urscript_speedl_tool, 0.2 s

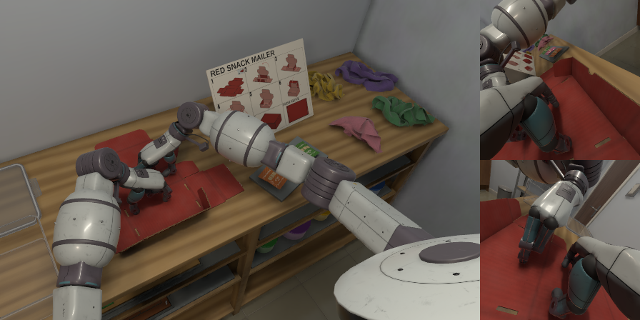R -179 1020 810, -12 99 -6, -90 -13 -42, 34, tips 23 21 139, 23 95 140, 8 55 93. L -171 1012 699, 0 100 1, -85 1 -53, 49, tips 20 -10 153, 21 -105 155, 8 -54 91. Base. Camera 1034, 7 75 66, 100 -10 0

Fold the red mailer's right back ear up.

speedl(in_tool([-0.005, -0.047, -0.024, -0.01, 0.01, 0.00]), a=5) # right
rq_move(183) # right
set_thumb([0.000, 0.000, 0.000]) # right
set_index([0.000, 0.000, 0.000]) # right
set_middle([0.000, 0.000, 0.000]) # right
speedl(in_tool([0.000, 0.000, 0.000, 0.00, 0.00, 0.00]), a=5) # left
rq_move(155) # left
set_thumb([0.000, 0.000, 0.000]) # left
set_index([0.000, 0.000, 0.000]) # left
set_middle([0.000, 0.000, 0.000]) # left
set_base([0.000, 0.000, 0.00])
